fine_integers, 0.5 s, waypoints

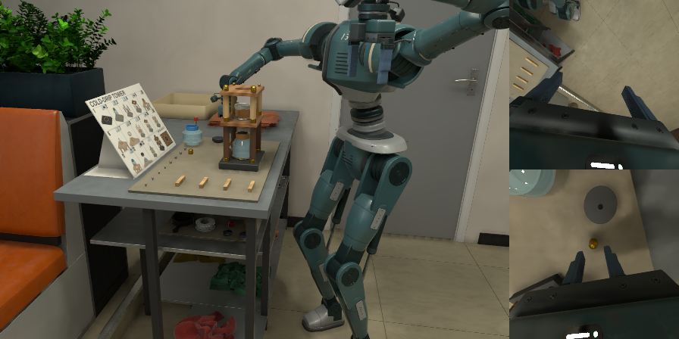R 363 -421 70, -1 -1 -100, -71 -71 1, 36. L 290 420 413, 0 0 -100, 0 100 0, 110. Base. Camera 877 1257 534, -33 -88 -34, -94 35 2
36266,-42066,6977,28968,-11958,-84,3602,29014,41973,41268,-6,31412,1,11000,0,0,0

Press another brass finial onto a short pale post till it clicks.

36463,-42142,4816,29020,-11838,-49,3601,29009,41978,41263,-6,31413,2,11000,1,7,0
